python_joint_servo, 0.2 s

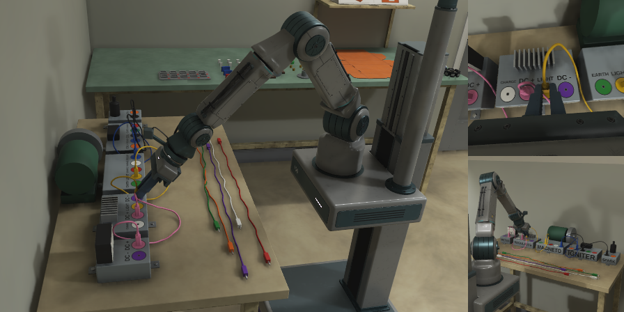R joints -33 36 -22 104 -9 4 30, 687 141 895, 64 -2 -77, -3 -100 0, 11. Torso joints 458. Base. Camera 715 1209 1580, -22 -85 -48, -97 22 5
arm.servo_j([-0.579, 0.625, -0.382, 1.817, -0.157, 0.077, 0.520])
arm.gripper.move(0.011)
torso.move(0.458)
base.move(0.000, 0.000, 0.000)

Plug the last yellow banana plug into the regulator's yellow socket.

arm.servo_j([-0.562, 0.633, -0.364, 1.809, -0.155, 0.081, 0.516])
arm.gripper.move(0.000)
